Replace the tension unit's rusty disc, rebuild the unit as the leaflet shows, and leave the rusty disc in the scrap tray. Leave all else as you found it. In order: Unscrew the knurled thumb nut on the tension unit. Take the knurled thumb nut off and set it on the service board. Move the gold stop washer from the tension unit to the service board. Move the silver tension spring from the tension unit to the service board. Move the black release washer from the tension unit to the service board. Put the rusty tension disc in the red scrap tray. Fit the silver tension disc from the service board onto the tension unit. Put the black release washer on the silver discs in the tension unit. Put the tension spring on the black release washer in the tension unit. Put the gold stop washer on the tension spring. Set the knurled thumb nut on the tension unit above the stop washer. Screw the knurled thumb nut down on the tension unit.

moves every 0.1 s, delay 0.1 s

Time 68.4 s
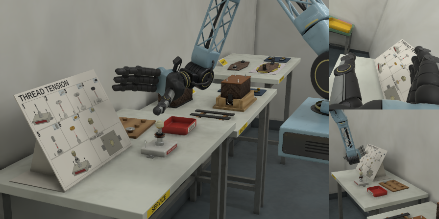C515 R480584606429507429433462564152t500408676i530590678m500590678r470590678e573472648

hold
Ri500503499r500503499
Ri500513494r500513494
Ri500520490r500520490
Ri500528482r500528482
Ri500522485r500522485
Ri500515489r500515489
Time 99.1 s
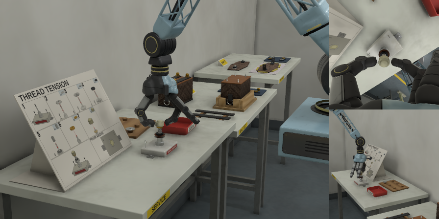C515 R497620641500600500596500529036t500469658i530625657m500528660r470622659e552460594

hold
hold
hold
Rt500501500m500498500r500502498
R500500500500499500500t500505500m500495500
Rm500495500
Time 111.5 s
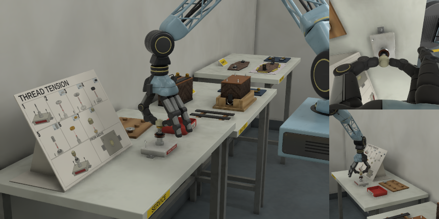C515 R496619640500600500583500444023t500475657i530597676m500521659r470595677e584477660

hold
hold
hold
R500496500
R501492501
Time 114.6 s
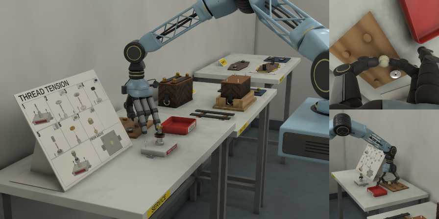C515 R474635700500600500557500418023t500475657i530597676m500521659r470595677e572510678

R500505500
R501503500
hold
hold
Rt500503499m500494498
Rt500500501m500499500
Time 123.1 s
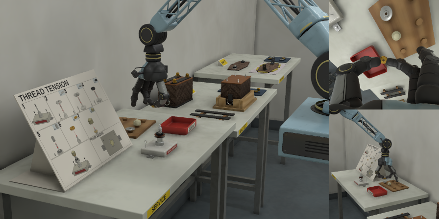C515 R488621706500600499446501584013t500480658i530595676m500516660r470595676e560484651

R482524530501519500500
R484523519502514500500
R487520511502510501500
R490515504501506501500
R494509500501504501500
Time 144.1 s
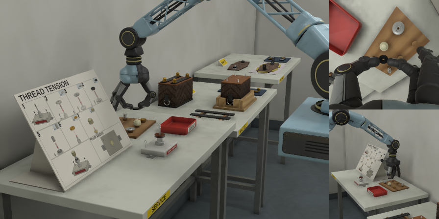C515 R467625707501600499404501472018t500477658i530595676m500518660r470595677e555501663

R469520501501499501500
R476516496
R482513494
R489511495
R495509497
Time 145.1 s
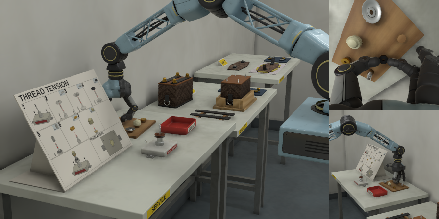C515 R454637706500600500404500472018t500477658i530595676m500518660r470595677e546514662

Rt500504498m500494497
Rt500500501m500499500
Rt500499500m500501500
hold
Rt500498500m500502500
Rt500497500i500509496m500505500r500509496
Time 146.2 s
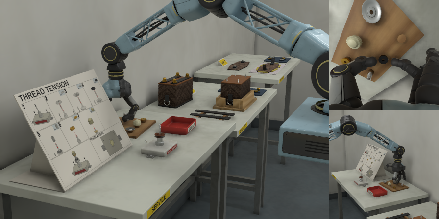C515 R454637706500600500404500472039t500468658i530618663m500530661r470617664e546514662

Rt500499500i500506495
Ri500503497
Ri500505496
R500498500i500503497r500505496
R500494500
R502491501r500505496
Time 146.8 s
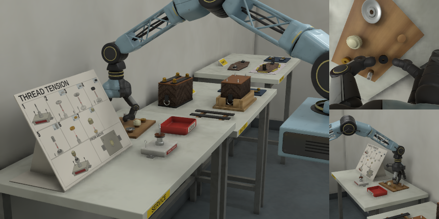C515 R454636707500600500404500472041t500467658i530624657m500531661r470622660e546513662

R506489502r500502498
R512488504
R519485504r500501499e518483504
R527481502
R535477495r500503497
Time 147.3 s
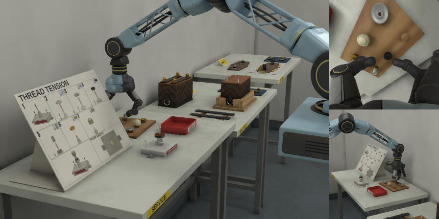C515 R459630708500600500404500472041t500467658i530625657m500531661r470622659e553505663

R541476486
R544477476
R544479467
R541481461
R538484457
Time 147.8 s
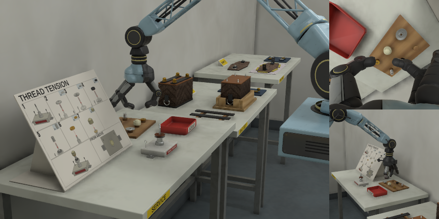C515 R480619697499600500404500472041t500467658i530625657m500531661r470622659e569482656

R535487454e524464477
R531490450e521468476
R528492447
R523494445
R518496443
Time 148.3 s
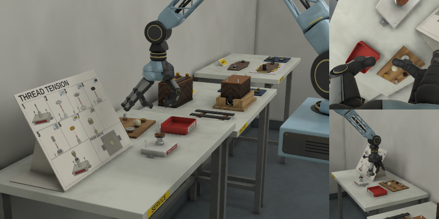C515 R497613673500600501404500472041t500467658i530625657m500531661r470622659e579465642

R511499444
R504502446
R496505453499500500500
R489507462
R485507473
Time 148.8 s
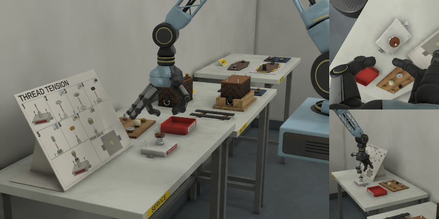C515 R501613649500600500404500472041t500467658i530625657m500531661r470622659e578459632

R486507483
R490510491
R495515496
R499520499
R500521500
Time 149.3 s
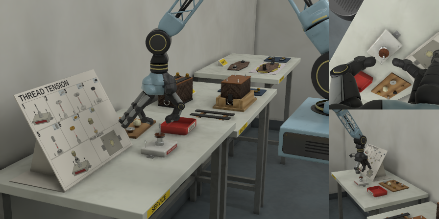C515 R496619640500600500404500472041t500467658i530625657m500531661r470622659e569463631

R500519500
R500515501
R501511501
R501507500
R500504500
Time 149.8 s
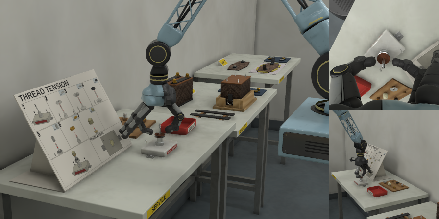C515 R496628640500600499404500472041t500467658i530625657m500531661r470622659e565466633

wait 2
R500500500
hold
Rt500503500m500498500r500503497
Rt500506500m500494500
hold
Rm500494500r500503497
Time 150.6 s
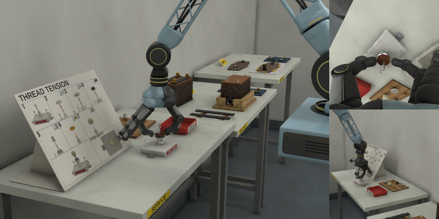C515 R496628640500600500404500472032t500471658i530625657m500527661r470622660e565467633

Rt500503500m500494500
Rt500498500m500494500
Rt500499499i500499501m500497498r500503497
Rt500501498i500495504m500496497r500501499
R500500500i500493506r500499501
R500497500t500504499i500493506m500495498r500498501
R501493500i500493506r500498501
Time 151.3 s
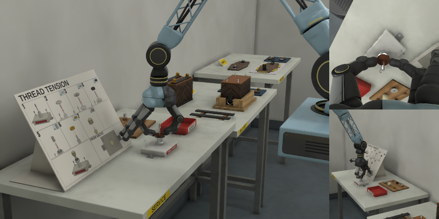C515 R496628640500600500404500472026t500472657i530620661m500522659r470619662e565467633

R501487500i500493505e509494499
R500482500i500496503r500494504e511492498
R500481500t500503499i500498502m500495498e511491496
R500481500i500498501r500494504e511491495
R500481499i500499501m500494498e511491494
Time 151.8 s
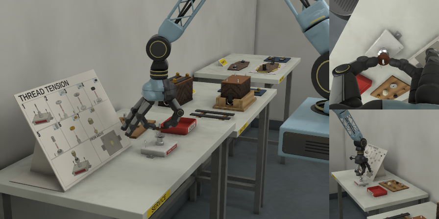C515 R496621640500600500404500472026t500473658i530614666m500522659r470613666e570462631

R501481501i500501499e511492495
R502482506500497500500i500499500e513493499
R504483512499493500500i500500499
R507488522499487500500i500499501
R510493532498483499500
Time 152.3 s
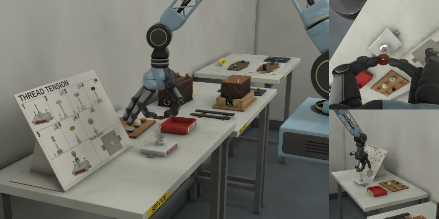C515 R496612642500600500406500467025t500473658i530611667m500521660r470611667e575459631

R513498541498477499500
R516502547497471500500
R517505550497466501500i500502499
R517507550497464501500
R516510550497462501500i500503498e525527544
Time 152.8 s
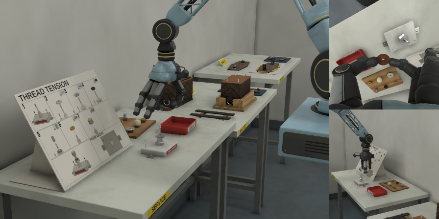C515 R503612665500600495433497426025t500473658i530614666m500521660r470611667e588467650

R516513551497461501500i500503498e526531546
R517517550497463501500
R516520547497465502500
R513522539497470502500
R511523533498476502500
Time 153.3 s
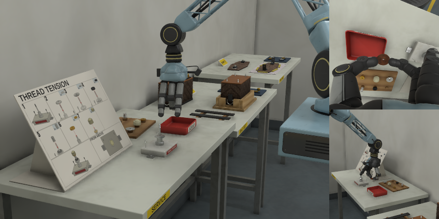C515 R511619690502600491492491401025t500473658i530615665m500521660r470611667e599483671

R508522524499482502500
R506521516499486501500
R503517509500491501500
R500513503500495500500
R500507500
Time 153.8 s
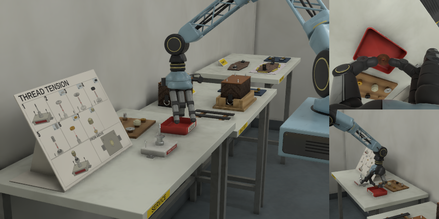C515 R514630700502599489519488402025t500473658i530615665m500521660r470611667e601493679

R500503499500499500500
R500500500
hold
hold
R500504500
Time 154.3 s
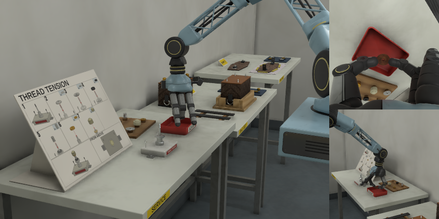C515 R514631700502599489520488403025t500473658i530615665m500521660r470611667e601494679

R500508500
R500513500
R500515500
R501515499
R500512500
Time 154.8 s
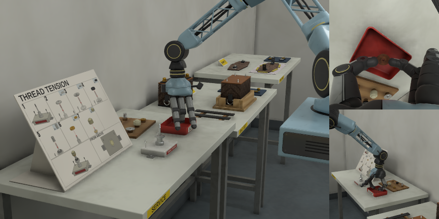C515 R514636700503599488520488403025t500473658i530615665m500521660r470611667e599497681

R500508500501500500500
R500505500
hold
hold
R500500500
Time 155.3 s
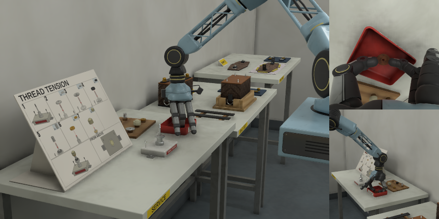C515 R514639700503599489520489403025t500473658i530615665m500521660r470611667e598498681

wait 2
Rt500502499i500501499m500497499
Rt500501500i500501500m500499500
Rt500499500m500501500
Ri500501499
Rt500498500m500502500
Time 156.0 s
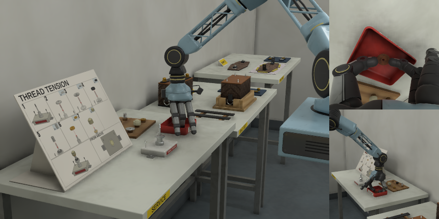C515 R514639700503599489520489403026t500472658i530615665m500522660r470611667e598498681

Rt500498500i500499501m500502500
Rt500495500i500503497m500506500r500505497
Rt500496500i500506495m500506500r500509493
Rt500498500i500508493m500505500r500511492
Ri500507494m500503500r500509493
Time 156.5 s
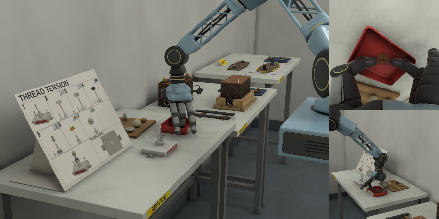C515 R514639700503599489520489403036t500468658i530620661m500528660r470618662e598498681

hold
Rr500503498
R500498500i500501499
R500494500i500501499
R500488500e507496499
R500482500r500502498e508493497
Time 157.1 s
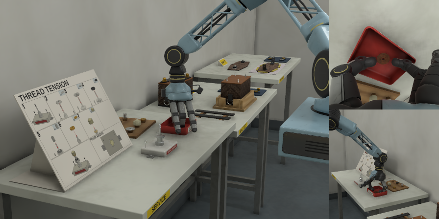C515 R514638700502599489520489403038t500468658i530624657m500529660r470623658e599497681

R498479499
R493477497500498501500
R483479494501495501500
R472482490501492501500
R459487485502488501500
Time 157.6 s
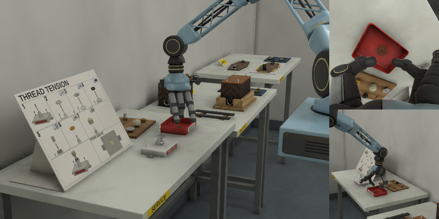C515 R510627698502600490525490404038t500468658i530624657m500529660r470623659e598493678

R451492483503485502500
R446496481504483502500
R444499481504482502500
R447503482504483501500
R454506484503486501500
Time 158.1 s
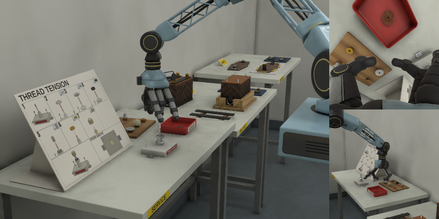C515 R484625689501600496551496414038t500468658i530624657m500529660r470623659e580498675

R462508487503489501500e472516497
R471511489502492501500
R480511493502494501500
R489511496501496501500
R495507498
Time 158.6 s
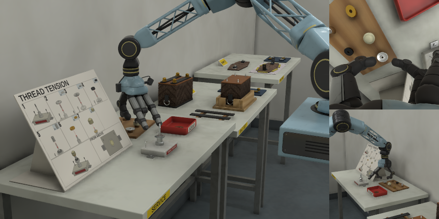C515 R468629683501600500564499423038t500468658i530624657m500529660r470623659e569505674

hold
hold
hold
R500504500t500499500m500501500
R500509500
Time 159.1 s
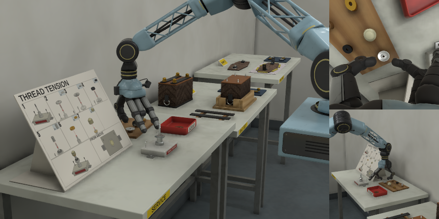C515 R468631683500600500565500424038t500468658i530624657m500529660r470623659e568506674

R500511499
R500510499
R500508500
R500506500
R500503500
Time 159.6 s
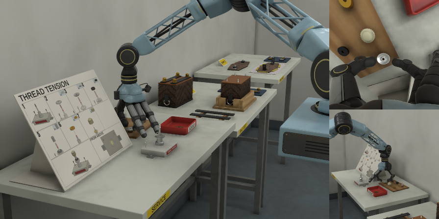C515 R468636683500600500565500424039t500468658i530624657m500530660r470623659e567509675

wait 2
Rt500502500m500498500r500502498
Rt500506500m500495500
hold
Rm500495500
Rt500503500m500495500
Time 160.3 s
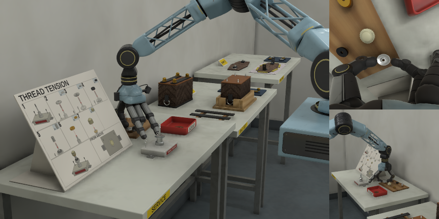C515 R468636683500600500565500424031t500472658i530624657m500526660r470622659e567509675

Rt500502500m500495500
Rt500499499i500499501m500498499r500502498
Rt500500499i500496504m500496498r500499500
Ri500494505r500498502
R500497500t500503499i500492506m500495499r500497502
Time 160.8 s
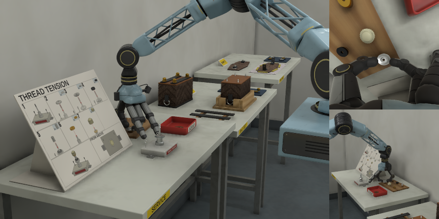C515 R468636683500600500565500424027t500473658i530624658m500523660r470621660e567509675

R501493500i500493506m500496499r500499501
R501485499t500504499i500493505
R502479497i500494504m500496499r500501499
R504474493i500498501
R506474490500501500500i500498501m500495498
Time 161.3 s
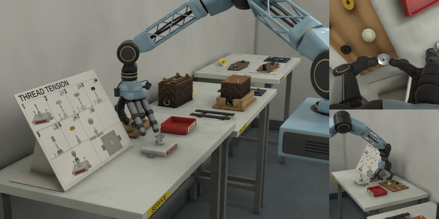C515 R468630682500600500565500424026t500473658i530611667m500522660r470616664e569503673

R508476488500506500500r500498501e510480493
R509481486500512500500e509481492
R511482483500520500500r500496502
R513481479500528500500r500496503
R516481474500536500500
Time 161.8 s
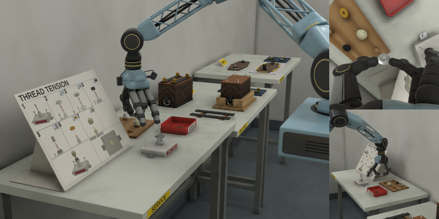C515 R473619675500600500547500412026t500473658i530611667m500522660r470613666e574491667

R517483472500541500500
R518485471500544500500
R518487471500545500500
R518490471500545500500
R518492471500545500500e502473468
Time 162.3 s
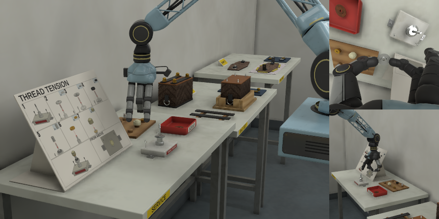C515 R482612661500600501475501403026t500473658i530611667m500522660r470611668e575473650

R519495469500544500500
R520497469500544500500
R519501470500540500500
R517505473499534500500
R513509479499526500500
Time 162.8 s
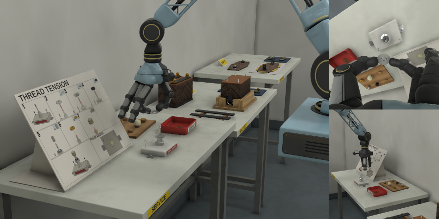C515 R491610647500600501419501442026t500473658i530611667m500522660r470611668e575463636

R509511485500520500500
R505511491500513500500
R503509496500508500500
R501505500
R500502500
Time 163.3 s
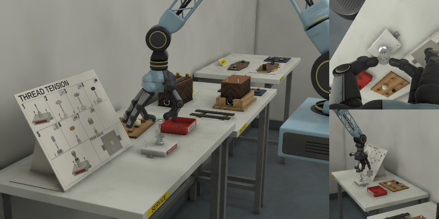C515 R496616640500600500404500472026t500473658i530611667m500522660r470611668e573461630

hold
hold
R500501501
R500502502
R500503502
R500504501
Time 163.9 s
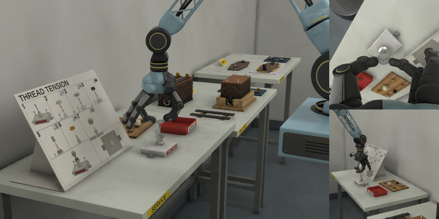C515 R496616640500600500404500472026t500473658i530611667m500522660r470611668e572461630

R500504500
R500503499
R500502500
R500502500
hold
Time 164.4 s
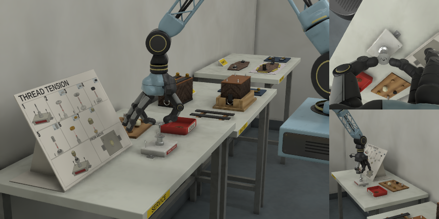C515 R496618641500600500404500471026t500473658i530611667m500522660r470611668e571462631

hold
hold
R500504500
R500509500
R500515500
R500517500
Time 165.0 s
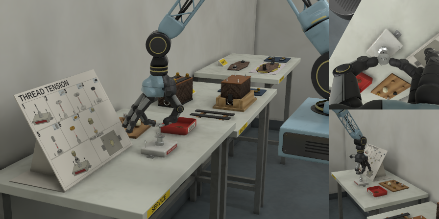C515 R495621641500600500404500472026t500473658i530611667m500522660r470611668e569464632

R500516500
R500513500
R501509500
R501506500
R500503500
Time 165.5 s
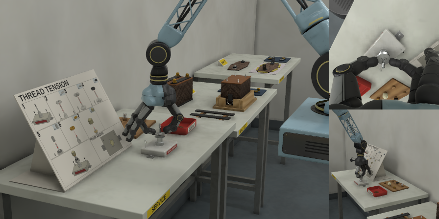C515 R496628641500600500404500472026t500473658i530611667m500522660r470611668e566467634

hold
hold
Rt500502499m500497499
Rt500501500m500500501
Rt500499500m500501500
hold
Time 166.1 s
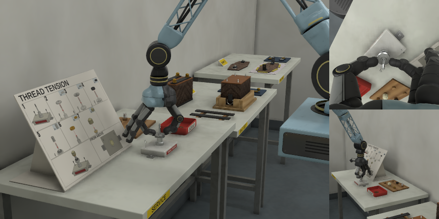C515 R496628641500600500404500472026t500473658i530611667m500522660r470611668e565467634

Rt500498500m500502500
Rt500498500m500502500
Rt500494500i500501499m500507500r500501499
Rt500494500i500507495m500507500r500507495
Rt500496500i500510493r500510492
Ri500510493r500511492
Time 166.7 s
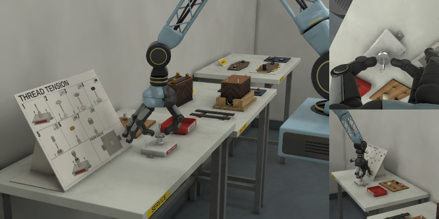C515 R496628641500600500404500472036t500469658i530612666m500528660r470612667e565467634

Ri500508494r500508494
Ri500505496r500505496
R500498500r500502498
R500495500i500501499
R500489500r500502498
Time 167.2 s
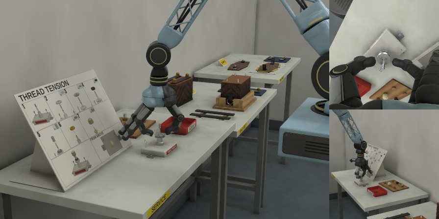C515 R496627641500600500404500472041t500467658i530624657m500531660r470622659e566466633

R500483500r500504497
R501479500
R501478500r500502498
R501481501
R503486502e511494501
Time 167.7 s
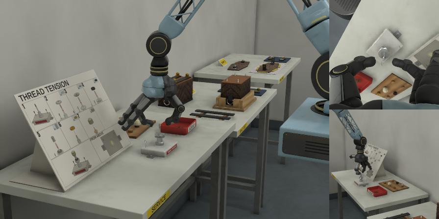C515 R496618641500600500404500471041t500467658i530625657m500531660r470625657e571462630

R508490508
R513492514
R515493523
R512493532
R507494543
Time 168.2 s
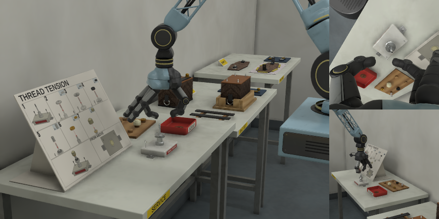C515 R501614648500600501404500471041t500467658i530625657m500531660r470625657e577460632

R499496550
R491499554500501499500
R484501555
R480504553
R476505551
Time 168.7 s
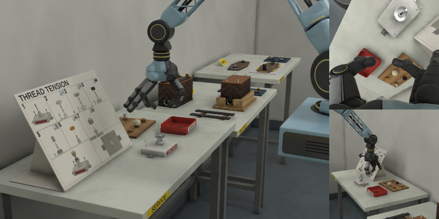C515 R496613676501600500404501472041t500467658i530625657m500531660r470625657e577468646

R471507548
R467509546e482535527
R465512543e479538526
R463514540
R459516534
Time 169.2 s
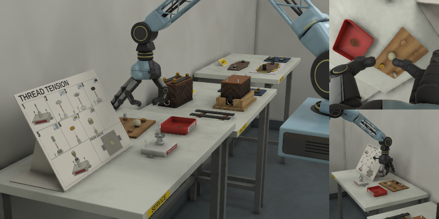C515 R481617697501600499404501472041t500467658i530625657m500531660r470625657e570482657

R457519528
R458521520
R461521510
R467518502
R474515496
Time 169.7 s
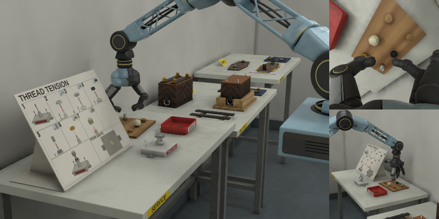C515 R459628708501600499404501472041t500467658i530625657m500531660r470625657e552507663

R482511495
R489508495
R494504497
hold
hold
